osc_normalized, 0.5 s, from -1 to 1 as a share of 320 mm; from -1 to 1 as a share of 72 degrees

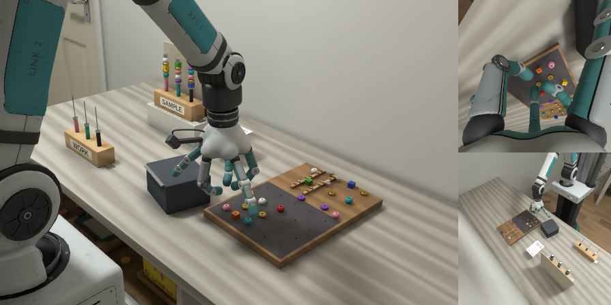R 494 29 100, 3 -6 -100, 100 0 3, 22, tips 0 -19 133, 112 -36 129, 11 16 133, -11 15 133, -112 -36 129. Base. Camera -111 -565 622, 64 62 -46, 71 -70 3

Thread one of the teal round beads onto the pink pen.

[0.061, -0.131, -0.107, 0.043, 0.022, -0.063, 0.72, 0.000, 0.000, 0.000, 0.000, 0.000, 0.000, 0.000, 0.000, 0.000, 0.000, 0.000, 0.000, 0.000, 0.000, 0.000, 0.000, 0.000, 0.000]
